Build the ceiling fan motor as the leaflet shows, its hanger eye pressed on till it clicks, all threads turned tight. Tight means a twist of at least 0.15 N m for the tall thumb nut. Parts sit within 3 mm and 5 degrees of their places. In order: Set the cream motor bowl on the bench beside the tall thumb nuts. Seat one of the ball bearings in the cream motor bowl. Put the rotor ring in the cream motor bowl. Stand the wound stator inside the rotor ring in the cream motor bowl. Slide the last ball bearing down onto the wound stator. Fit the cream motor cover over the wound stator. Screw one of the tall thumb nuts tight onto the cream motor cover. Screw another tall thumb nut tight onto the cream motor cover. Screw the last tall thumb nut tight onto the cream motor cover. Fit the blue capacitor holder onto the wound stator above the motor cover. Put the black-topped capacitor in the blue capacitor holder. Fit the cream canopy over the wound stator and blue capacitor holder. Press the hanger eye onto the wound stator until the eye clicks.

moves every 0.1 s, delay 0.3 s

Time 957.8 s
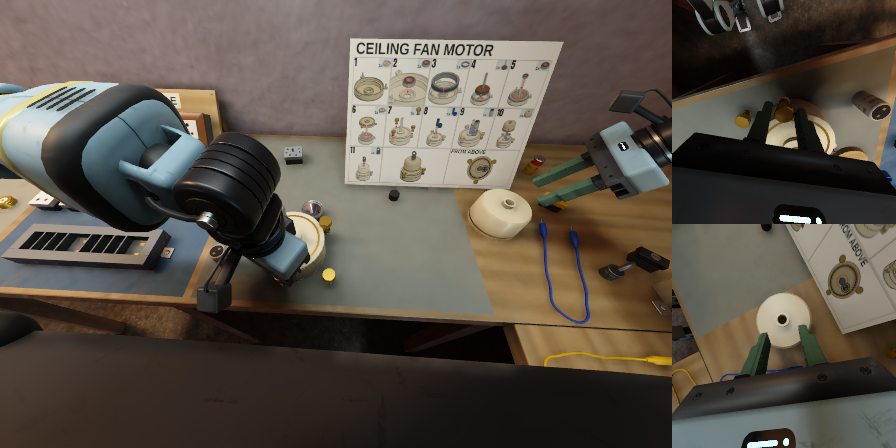C555 R593578325453587515531500595040e636537242 L471588288500600500410500544032e396526299

L500500501500443500500e499498500
L500500500500447500468
L500499499500469500500
L500499500500495500500
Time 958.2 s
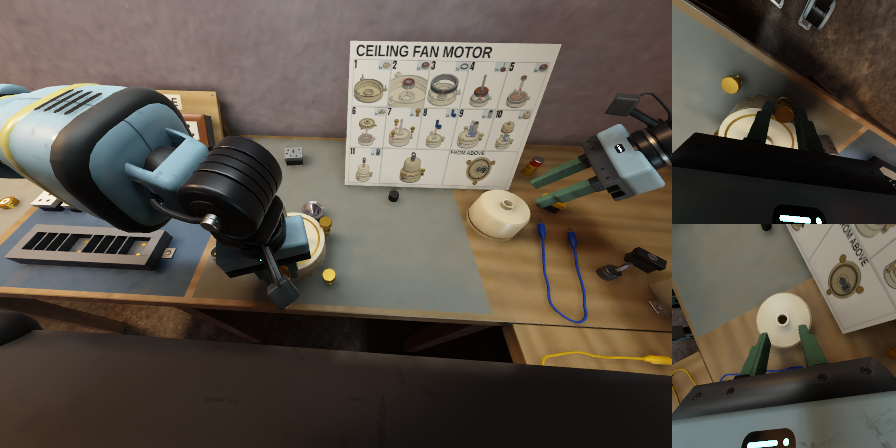C555 R594579325453587515531500595040e636538242 L471589289500600500407500464032e396526299

L500500500500524500500e500499500
L500500500500545500500
L500500500500555500500
L500499500500557500500e499501500
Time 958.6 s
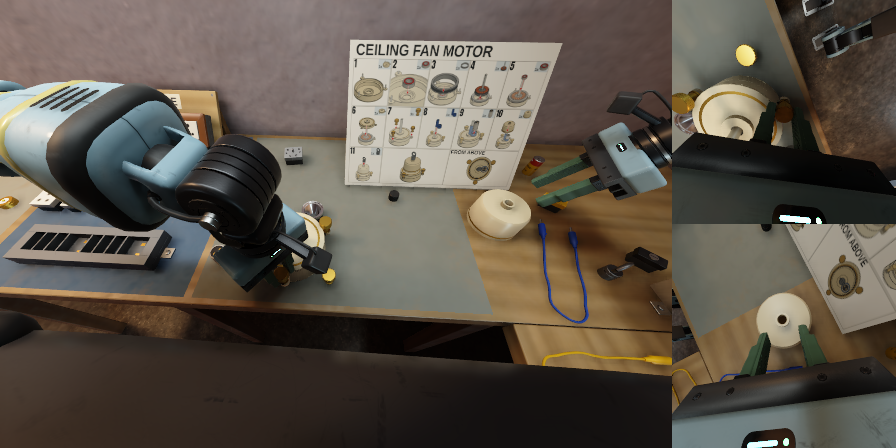C555 R593578325453587515531500595040e636538242 L471589288500600500433500426023e396525299

L500499500500557500500
L500499500500557500500
L500499500500557500500e500501500
L500499500500557500500
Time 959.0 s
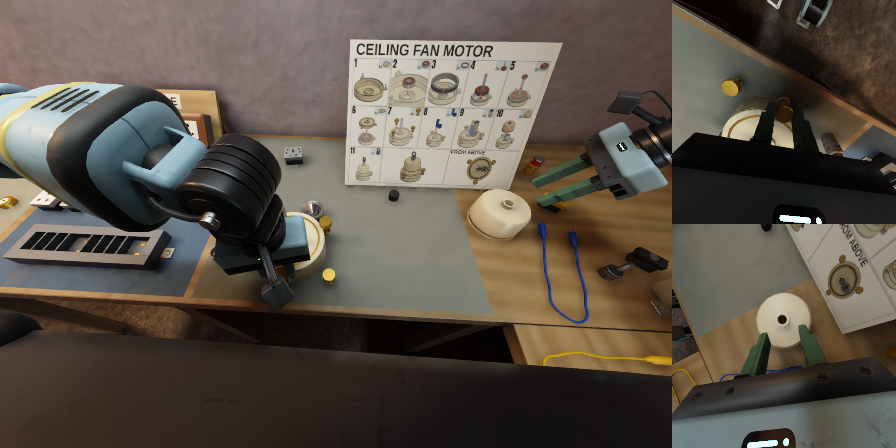C555 R594578325453587515531500595040e636538242 L471589288500600500400500490023e396526299

L500499500500556500500
L500499500501556500500
L500499500501557500500e500501500
L500499500500557500500
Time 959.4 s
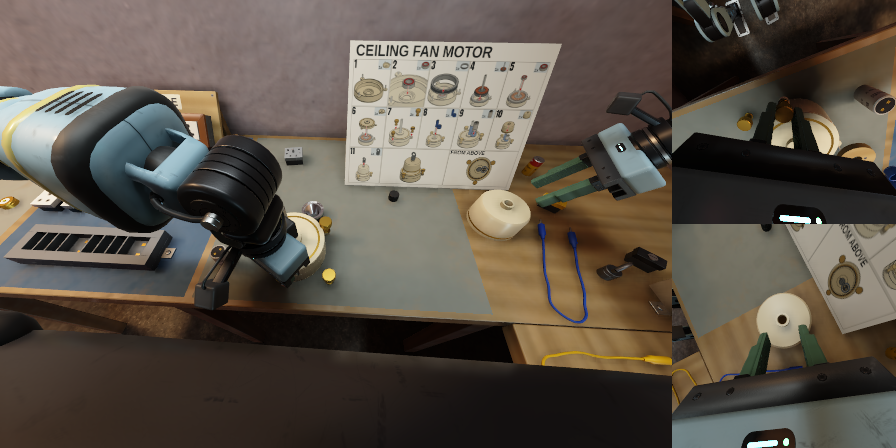C555 R594579325453587515531500595040e636538242 L471589289500600500426500568023e396527299

L500499500500557500500e500500500
L500499500501557500500
L500499500501556500500
L500499500500556500500e500500500
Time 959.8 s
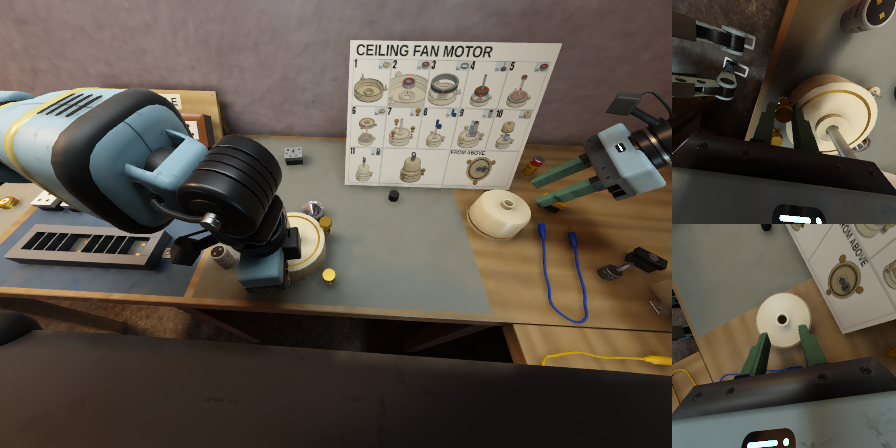C555 R594579325453587515531500595040e636538242 L472589288500600500500500600023e396529299

L500499500501557500500
L500499500501557500500
L500499500500557500500
L500499500500557500500e500500500
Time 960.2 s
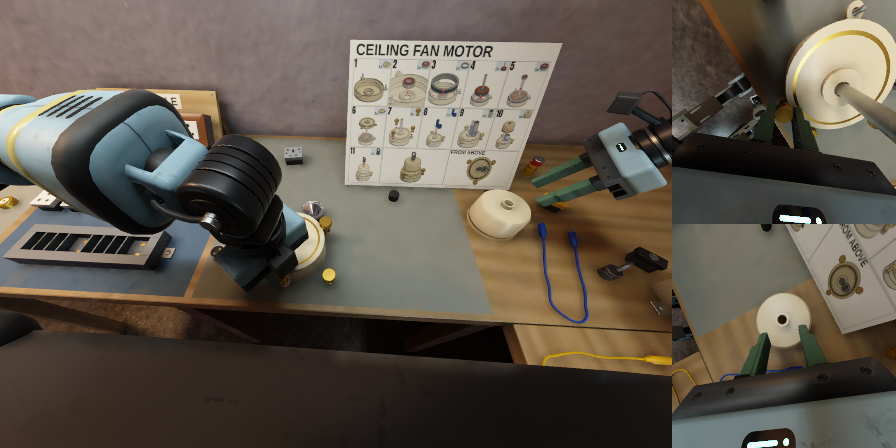C555 R593578325453587515531500595040e636538242 L472589288500600500574500567023e396529299

L500499500500557500500
L500499500500557500500
L500499500500556500500e501501500
L500499500500556500500
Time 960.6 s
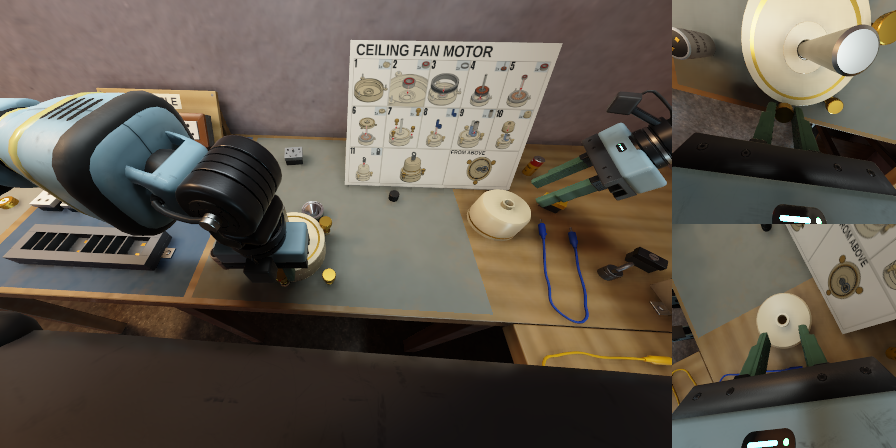C555 R594578325453587515531500595040e636538242 L471589288500600500599500490023e396530299

L500499500501557500500e500500500
L500499500501553500500
L500499500500534500500
hold
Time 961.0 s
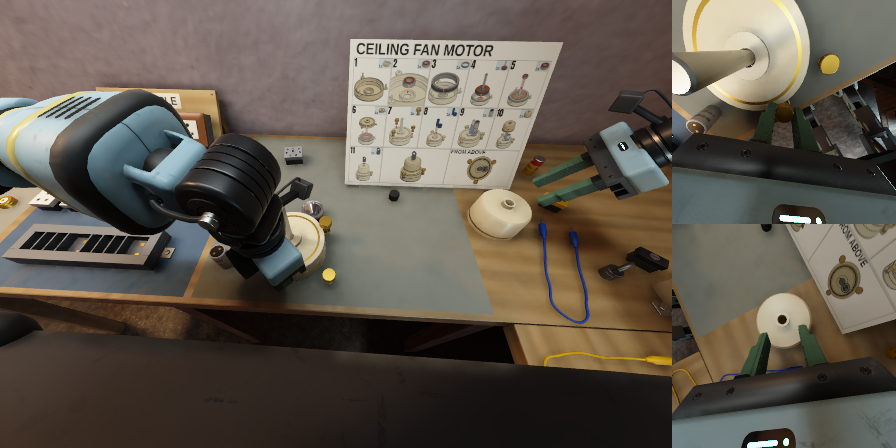C555 R594578325453587515531500595040e636538242 L471588288500600500559500420023e395531299

hold
hold
hold
hold
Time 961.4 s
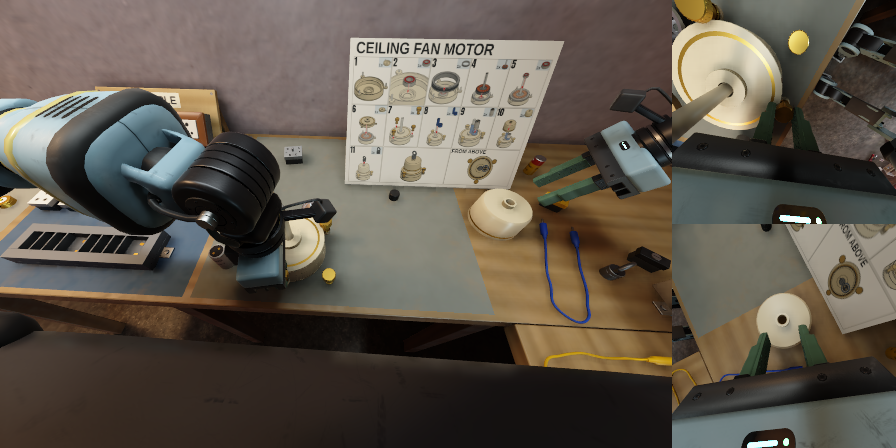C555 R593577325453587515531500595040e636537242 L471588288500600500513500401023e395531299

L500498500
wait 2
L500498500500498500510
L500498500500493500509
L500499500500474500500
L500500500500455500500
L500500500500446500500e501496500
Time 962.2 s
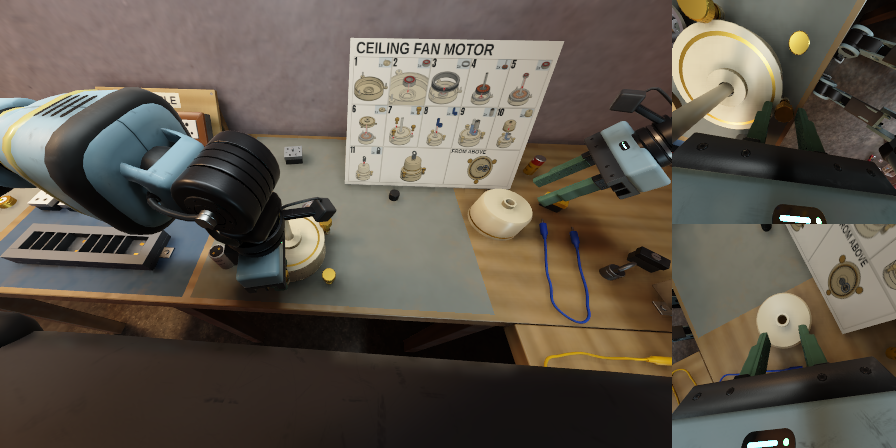C555 R594578325453587515531500595040e636537242 L471587288500600500515500401033e395531299

L500500500500444500500
L500500500500443500500
L500500499500443500500e500496500
L500500500500443500500
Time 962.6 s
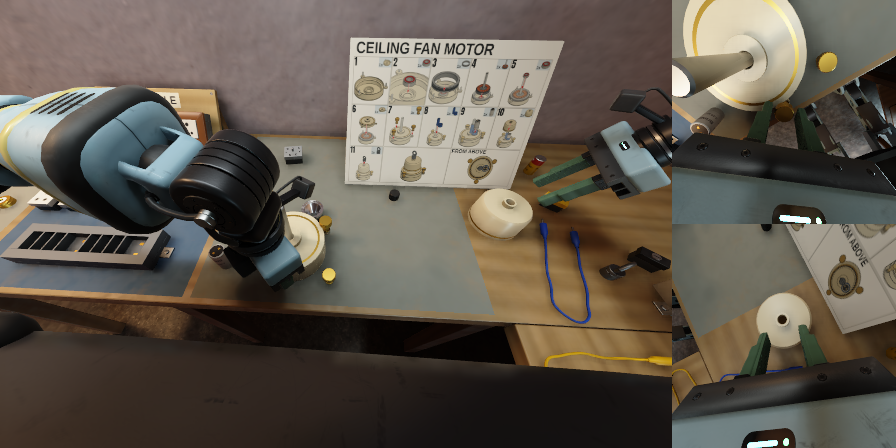C555 R594577325453587515531500595040e636537242 L471587288500600500572500430032e395530299

L500500500500443500500
L500501500500444499500e498496499
L500500500500444499500
L500500500500443500500
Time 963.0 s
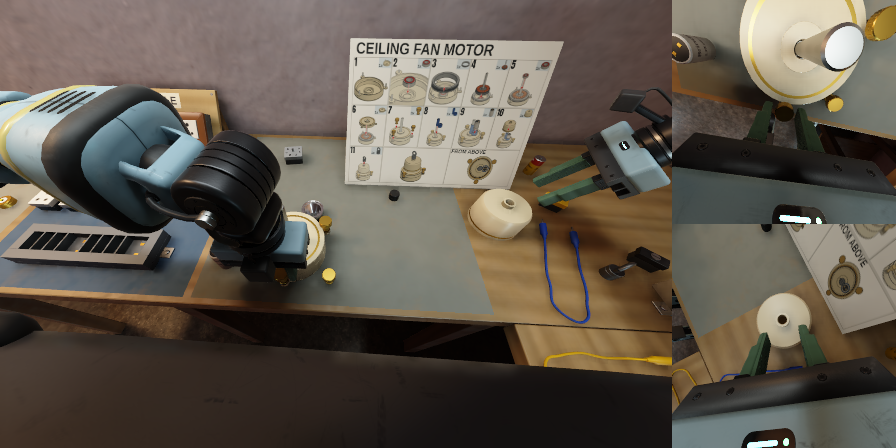C555 R594578325453587515531500595040e636537242 L471587288499600500600501507032e396529299

L500500500499443500500e500497500
L500500500500444500500
L500500500500443500500
L500500500500443500500e500497500
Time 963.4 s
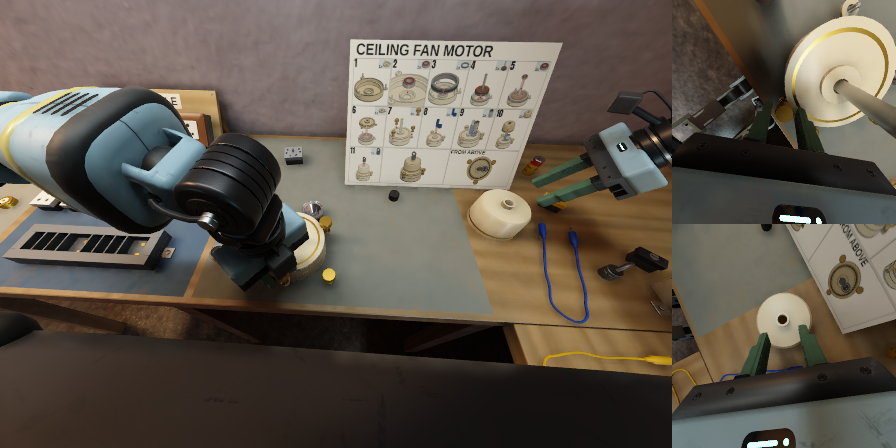C555 R594578325453587515531500595040e636538242 L471588288500600500562500578032e396529299

L500500500500443499500
L500500500500444500500e500494500
L500499500500444500500
L500500500500443500500
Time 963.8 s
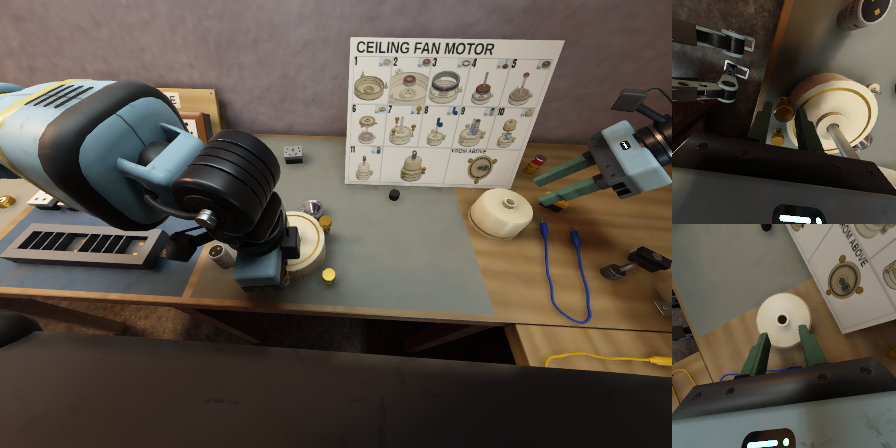C555 R593577324453587515531500595040e636537242 L471587288500600500483500599032e396526299

L500500500500443500500e500495500
L500500500500443500500
L500500500500444500500
L500501500500444500500e500499500
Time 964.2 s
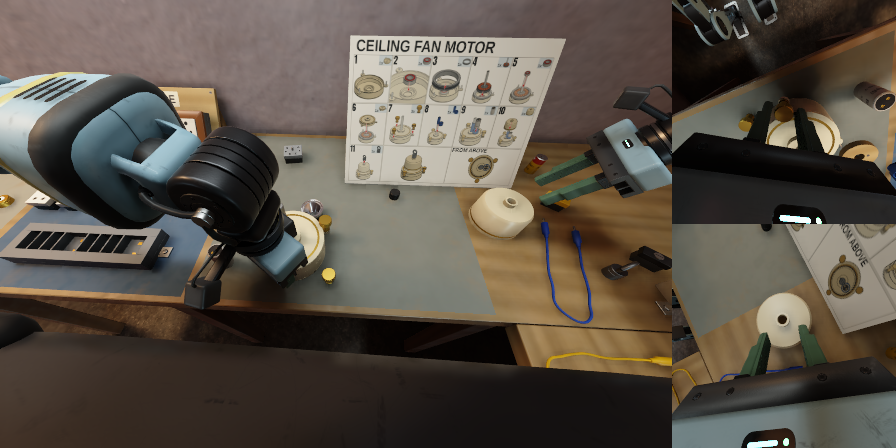C555 R593577324453587515531500595040e636537242 L471587288500600500416500554032e396525298

L500500500500443500500
L500500500500443500500e500493499
L500500500500448500468
L500499500500469500500
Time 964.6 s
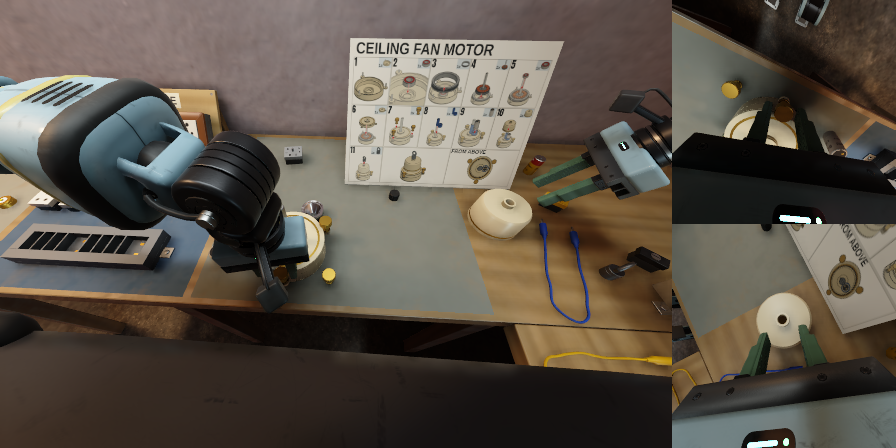C555 R594578325453587515531500595040e636538242 L471588288500600500403500474032e396524298

L500499500500494500500
L500500500500523500500
L500500500500545500500
L500500500500555500500e499503501
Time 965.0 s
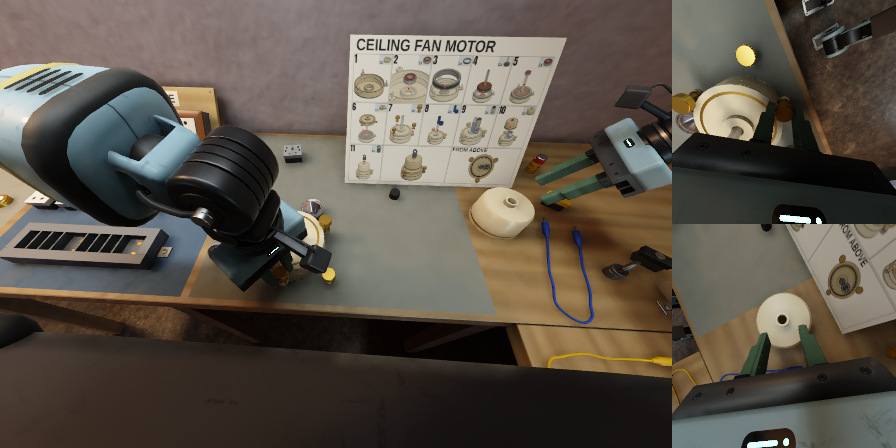C555 R593576324453587515531500595040e636537241 L471586288500600500434500425023e396521298

L499500500500557500500
L500500500500557500500
L500500500500557500500e500502501
L500500500500557500500
